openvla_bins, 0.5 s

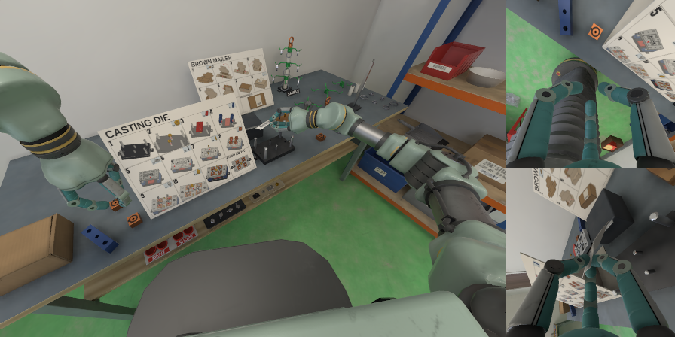R 78 -182 709, -76 -10 64, 20 90 38, 0, tips 0 -9 146, 5 2 145, -5 3 146. L -305 65 396, 0 67 75, -14 -74 66, 28, tips 0 22 146, 19 -11 147, -19 -11 147. Base. Head -8 48. Camera 558, 0 -67 -75

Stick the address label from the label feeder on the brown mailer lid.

147 152 60 149 81 98 2 128 128 128 128 128 128 128 128 128 128 128 128 128 128 128 50 128 128 128 128 128 128 128 128 128 128 128 128 128 128
